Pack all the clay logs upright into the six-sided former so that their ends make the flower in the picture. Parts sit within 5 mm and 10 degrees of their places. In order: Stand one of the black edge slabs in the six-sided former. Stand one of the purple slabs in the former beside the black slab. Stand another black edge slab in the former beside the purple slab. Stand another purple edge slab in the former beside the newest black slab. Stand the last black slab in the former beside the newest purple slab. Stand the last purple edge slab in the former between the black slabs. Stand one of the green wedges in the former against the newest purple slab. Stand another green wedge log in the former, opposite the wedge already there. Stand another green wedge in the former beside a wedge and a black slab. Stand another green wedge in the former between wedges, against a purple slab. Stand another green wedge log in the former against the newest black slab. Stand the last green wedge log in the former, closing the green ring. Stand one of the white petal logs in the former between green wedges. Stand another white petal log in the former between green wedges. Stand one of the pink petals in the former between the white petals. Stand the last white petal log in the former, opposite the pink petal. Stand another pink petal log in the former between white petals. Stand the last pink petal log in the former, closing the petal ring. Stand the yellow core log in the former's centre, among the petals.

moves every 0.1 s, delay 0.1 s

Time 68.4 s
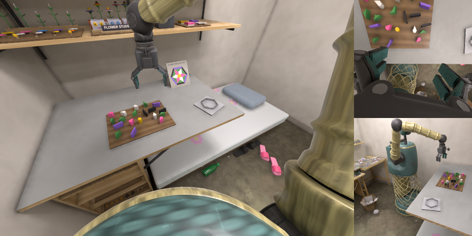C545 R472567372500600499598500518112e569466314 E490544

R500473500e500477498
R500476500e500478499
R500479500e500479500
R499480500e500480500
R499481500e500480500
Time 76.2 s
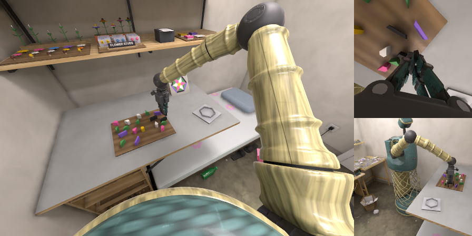C545 R483638413499600500566501575009e568514357 E490544

R552498516500493499500e541505496
R552498516500493499500e540506495
R552498517500493499500e538506494
R551498517500493500500e537507493
R551498516500492500500e536508492
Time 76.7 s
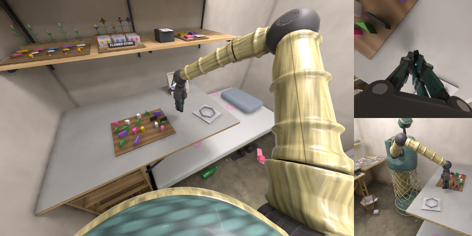C545 R509637421500600500556500583009e586517355 E490544

R551498516500492499500e535509491
R552498517501493499500e533509491
R551498517501493499500e531509491
R551498516500493499500e530510491
R551498516500493499500e529512491
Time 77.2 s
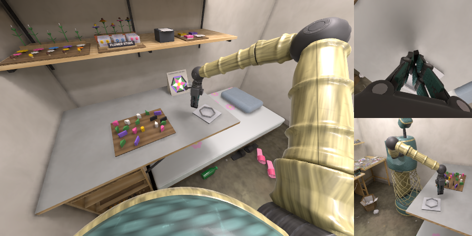C545 R537636430500600500543500590009e605522350 E490544

R551499516500493500500
R547500515500493500500
R540501513500494499500
R526505508500496499500
R513509504
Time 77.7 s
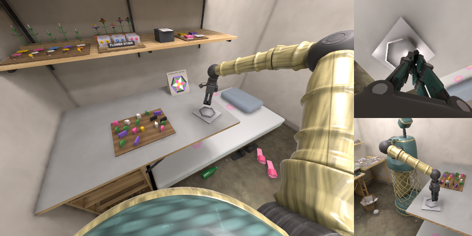C545 R563636439499600499531501595009e619528346 E490544

R504508501
R500504500
hold
hold
hold
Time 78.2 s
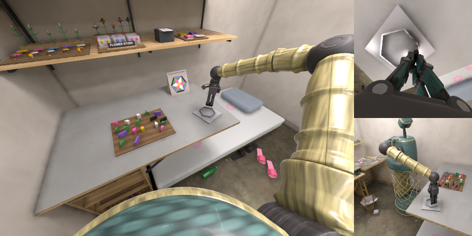C545 R566639440500600499530501595009e620530346 E490544

R499500500501499500500
hold
R499499499500500500500
hold
R497499500
R495499500500499500500
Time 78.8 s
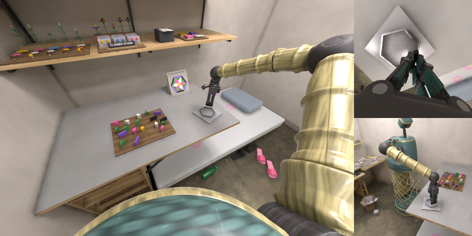C545 R566640440500600500529500596009e619529346 E490544

R496500500
R498502500e501504501
R500504500
R501506499
R500511499
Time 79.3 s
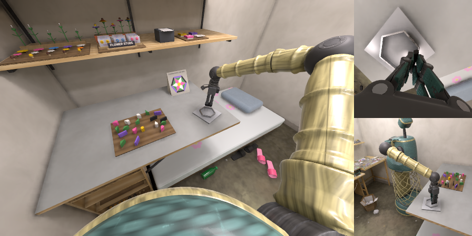C545 R565640440500600500528500596009e619530347 E490544

R498516500
R500517501
R501513502
R500508501
R499504500
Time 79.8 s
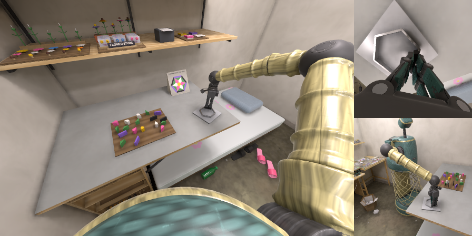C545 R565648440500600500528500596009e618534349 E490544

hold
R499502500
hold
hold
R499502500500500500504
hold
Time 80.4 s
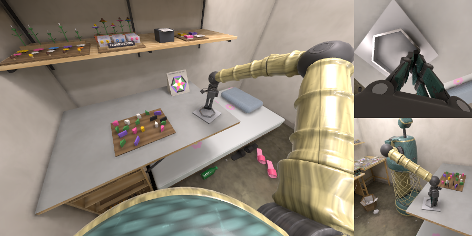C545 R565649441500600500528500596010e618534349 E490544

hold
hold
R501499499
hold
hold
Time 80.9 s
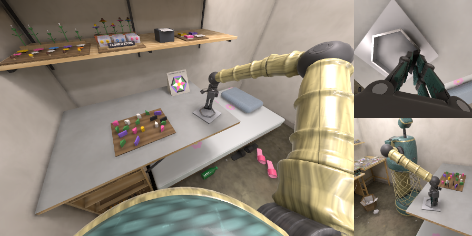C545 R565649441500600500528500596013e618534349 E490544

hold
R495487499e501496498
R489476498500499499506e499490497
R472479495500496500500
R455491492500493500500
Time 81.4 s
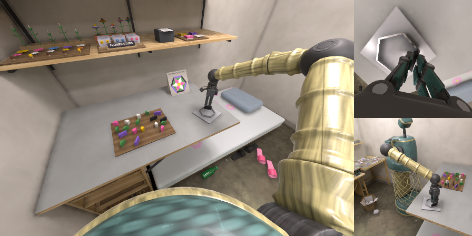C544 R560643440500600500526500597020e616531349 E490544

R448498492500493500500e474494511
R448499492500493500500e473496512
R448499491500492500500e472497512
R448498491500492500500e471497512
R448499491500493500500e471499512
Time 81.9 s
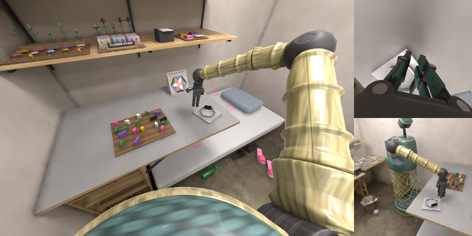C545 R534642436500600500513500599019e604528354 E490544

R447499492500493501500
R448500492500492501500
R448499492500492500500e467500510
R448499491500493500500e467502510
R449500491500493500500e467502509
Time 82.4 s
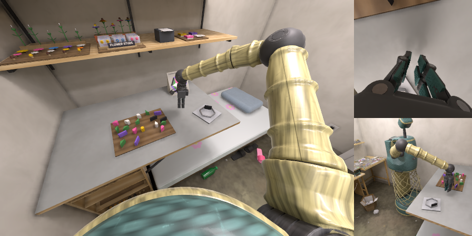C545 R504641431501600500498500600019e583528361 E490544

R448500491500492501500e465502508
R448499491500492501500e465503507
R448499491500493500500e464505507
R450499491500493500500e464505506
R454501492500493501500e467506505
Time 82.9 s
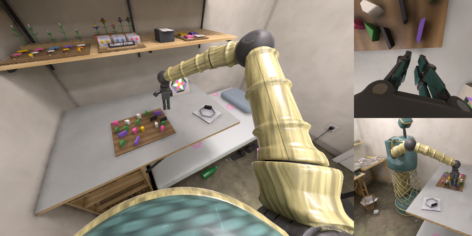C545 R475641426501600499483501599019e563530365 E490544

R462502494501495501500e472506504
R472505495501496500500e479507503
R482507497500497500500e486506502
R492506499e494504501
R498502500
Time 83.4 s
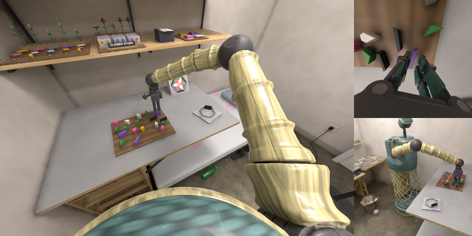C545 R462644424501600500477501597019e553533367 E490544

hold
hold
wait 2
R502500500
hold
hold
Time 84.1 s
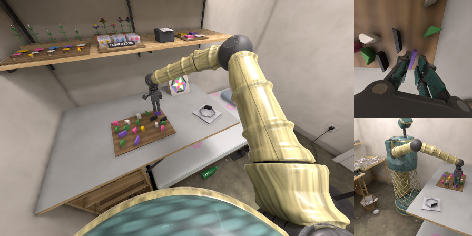C545 R463644424500600500477500597019e553533367 E490544

hold
R500505499
R501510499
R501512499
R501512500
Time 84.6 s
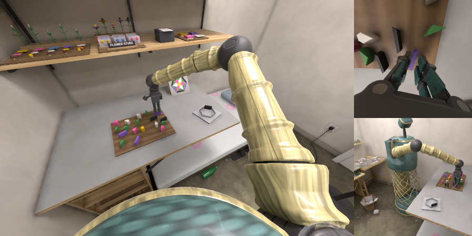C545 R463646424500600500477500597019e553534367 E490544

R500509500
R499505500
R499502500
R499501499
R500500499500500500488
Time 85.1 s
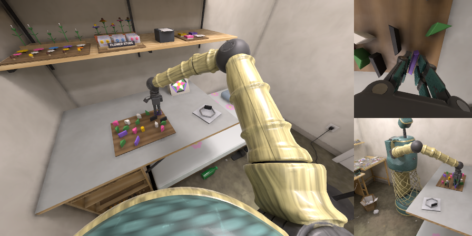C545 R463651424500600500477500597019e552536368 E490544

R500500500
hold
hold
hold
R500500499500500500497
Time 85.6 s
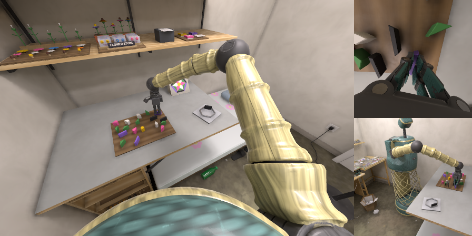C545 R463651424500600500477500597009e552536368 E490544

hold
hold
hold
R500489500
R500479500e506491497
R500472500
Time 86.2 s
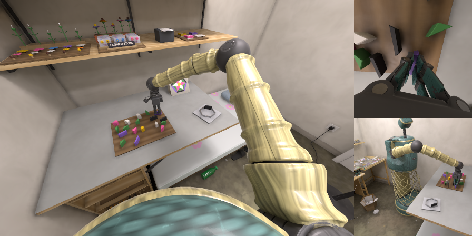C545 R463648424500600500477500597009e553534367 E490544

R501474500
R500483500
R499494500
R499500500500501500500
hold
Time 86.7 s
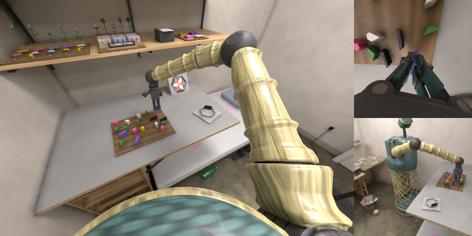C545 R463639424500600500477500597009e554530366 E490544

hold
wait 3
R499500499
hold
hold
R499500500
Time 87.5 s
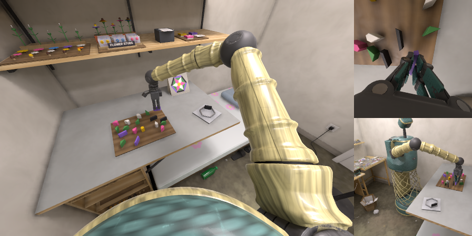C545 R463639424500600500478500597009e554530366 E490544

hold
R508499501500498500500
R524499503500496500500
R538498506500494500500e534499498
R548498508500492500500e543501497
R553498509500491500500e546500495
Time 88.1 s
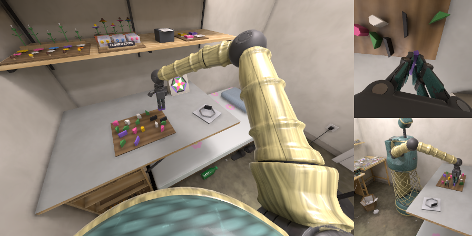C545 R474639426500600500471500596009e561529365 E490544

R555498508500491500500e545499493
R554497508500491500500e543501492
R554498508500491500500e543503491
R555498508500491499500e542503490
R555498509500491499500e540504489
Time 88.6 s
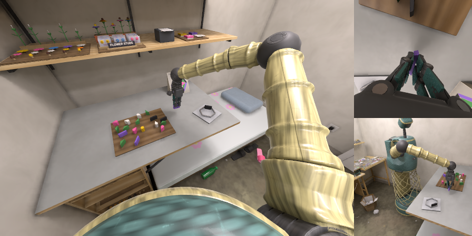C545 R507638430499600500453499588009e591530360 E490544

R555498509500491499500e538505488
R555498508500491499500e537505487
R553498508500491500500e536505486
R553498508500491500500e534506486
R551499507500492499500e531508487
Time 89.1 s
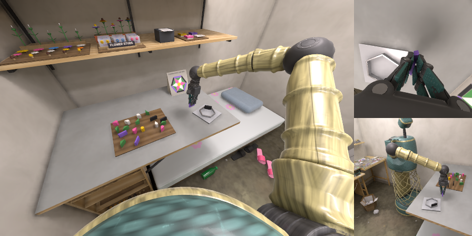C545 R537637435499600500439499579009e611533353 E490544

R546500507500493499500
R536504505500494499500
R522508503500496499500
R510509502
R502505501
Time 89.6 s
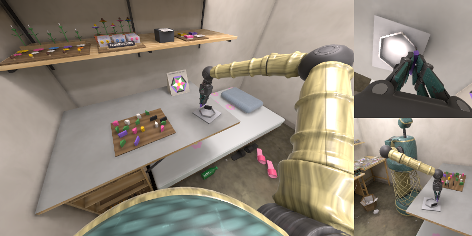C545 R553640438500600500432500573009e620537349 E490544

R499502499
R499500499
hold
R498499500
hold
hold
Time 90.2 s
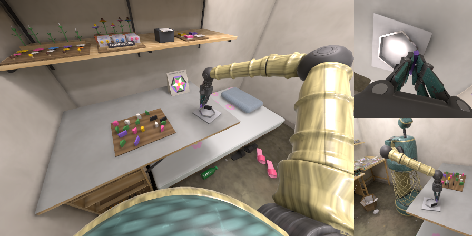C545 R553641438500600500432500573009e620537349 E490544

hold
hold
hold
R500499500
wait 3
R501500499
R501500499499500499500
R501502499
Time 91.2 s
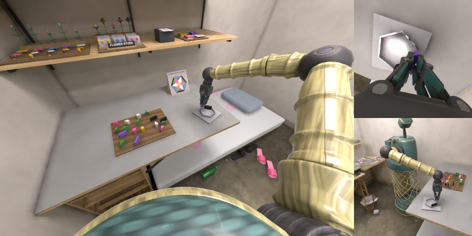C545 R553640438501600500432501573009e620537349 E490544

R500505500
R501508499
R502509499
R502509499500499500500e503508501
R501510499
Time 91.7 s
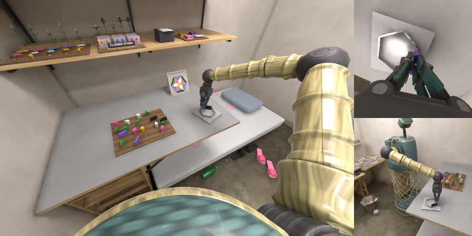C545 R554644437501600499432501573009e619538350 E490544

R499511500500501500500
R498509501
R499506501
R500503500
hold
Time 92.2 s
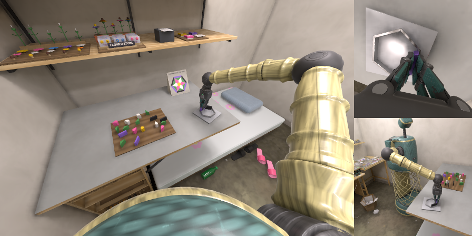C545 R554649438501600499432501573009e619541351 E490544

hold
R498500500
hold
hold
hold
R500499499500500500504
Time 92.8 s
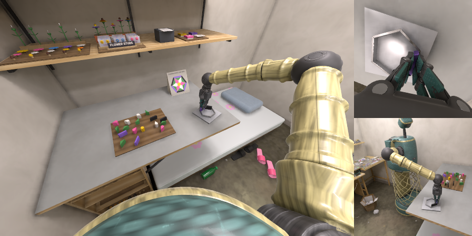C545 R554650438501600499432501573009e619541351 E490544

hold
hold
hold
hold
R500499500
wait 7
R494487498501500501500
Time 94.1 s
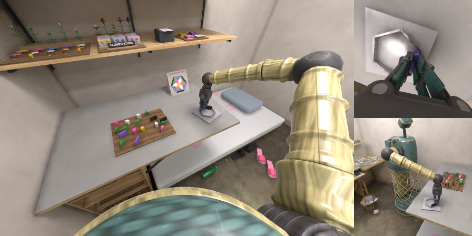C545 R554649438501600499432501573013e619541351 E490544

R486476496501501501506
R470479491e490488502
R454491487500502500500e479491509
R446498486500503500500e473492512
R445499484e470491512
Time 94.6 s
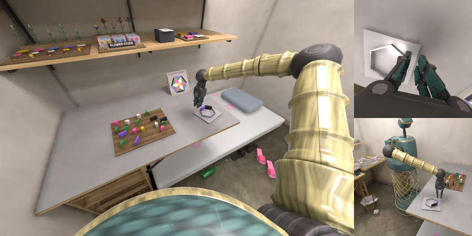C545 R539642433500600500434500575019e615536352 E490544

R446498484500502500500e469493512
R446499484500502500500e468494512
R446500485500502501500e467494511
R446499485500502501500e464494511
R445499484499502500500e463497511
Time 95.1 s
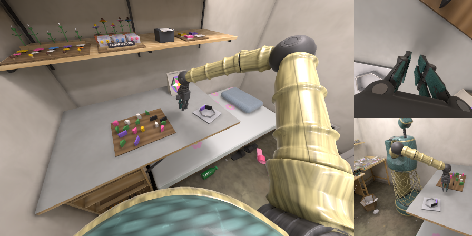C545 R507642424500600500437500578019e593531360 E490544

R446499484500502500500
R445500484500503501500
R446499484e461497507
R447499484500502500500e461501507
R447499484500502500500
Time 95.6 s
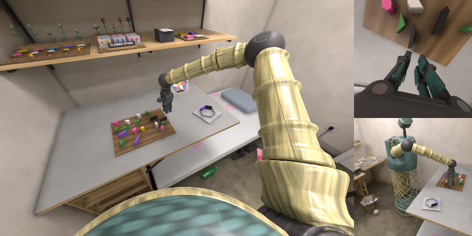C545 R480641417500600500440500580019e575530364 E490544

R451500486500502501500
R457501487500502501500
R470504491e476505503
R482507495e486507503
R492506498e494505502
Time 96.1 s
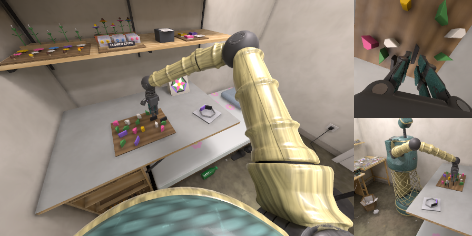C545 R458643410500600500443500582019e555531366 E490544

R497503499
hold
hold
hold
R501500500500501500500
R501501500
